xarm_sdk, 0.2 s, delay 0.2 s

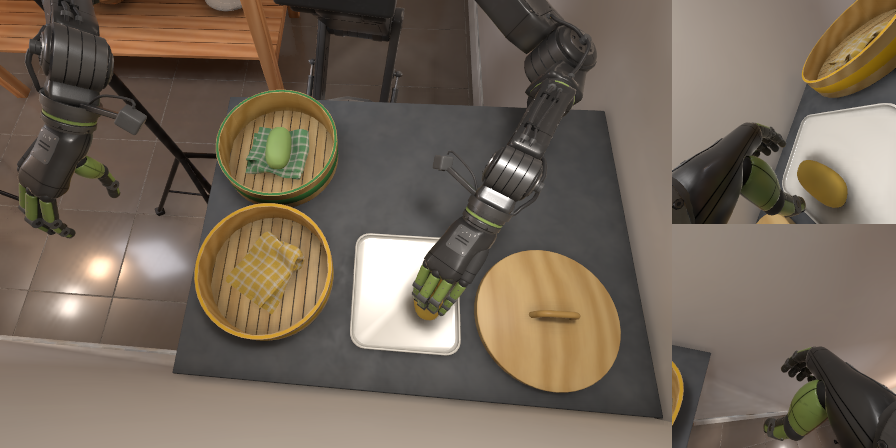R 691 -241 241, 23 -9 -97, 90 -35 25, 70, tips 15 4 124, 21 89 125, 4 89 125, -12 90 121, -27 91 109. L 659 316 97, 34 9 -94, -80 56 -23, 76, tips 15 -1 125, 21 -92 125, 4 -92 125, -13 -93 121, -27 -94 107. Base. Camera 803 195 742, -31 -11 -94, -22 98 -4
right.set_servo_cartesian([691.3, -241.4, 240.8, 165.6, -0.2, 69.2])
right.set_gripper_position(621)
right.move_thumb(14.5, 4.0, 124.0)
right.move_index(21.4, 88.7, 125.2)
right.move_middle(4.0, 89.4, 125.3)
right.move_ring(-12.4, 89.6, 121.3)
right.move_little(-27.4, 91.2, 108.5)
left.set_servo_cartesian([658.8, 316.2, 97.4, -166.3, 15.3, -121.5])
left.set_gripper_position(673)
left.move_thumb(14.6, -1.1, 124.6)
left.move_index(20.7, -92.0, 125.5)
left.move_middle(3.6, -92.3, 125.0)
left.move_ring(-12.8, -92.9, 121.1)
left.move_little(-27.2, -93.8, 107.5)
base.move(0.0, 0.0, 0.0)

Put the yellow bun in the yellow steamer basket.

right.set_servo_cartesian([691.2, -241.4, 240.8, 165.6, -0.2, 69.2])
right.set_gripper_position(617)
right.move_thumb(14.6, 4.1, 124.1)
right.move_index(21.4, 88.9, 125.1)
right.move_middle(4.1, 89.0, 125.1)
right.move_little(-27.4, 91.9, 108.5)
left.set_servo_cartesian([662.2, 315.8, 95.8, -163.2, 7.4, -94.1])
left.set_gripper_position(677)
left.move_thumb(14.6, -0.8, 124.5)
left.move_index(20.6, -92.2, 125.5)
left.move_middle(3.7, -92.4, 125.0)
left.move_ring(-12.7, -93.1, 121.1)
left.move_little(-27.2, -93.9, 107.4)
base.move(-0.1, -0.2, 0.0)
